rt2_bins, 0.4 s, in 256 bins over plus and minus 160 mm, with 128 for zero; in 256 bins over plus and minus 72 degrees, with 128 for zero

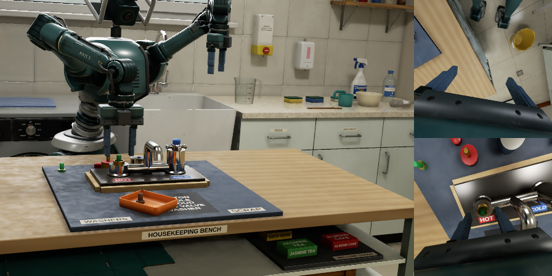R 348 -600 97, 0 0 -100, 77 63 0, 52. L 417 -9 277, 0 0 -100, 0 100 0, 110. Base. Camera 1015 -1974 458, -29 93 -20, 95 31 6

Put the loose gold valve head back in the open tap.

0 97 163 150 128 128 128 130 128 128 128 128 128 128 0 128 128 128
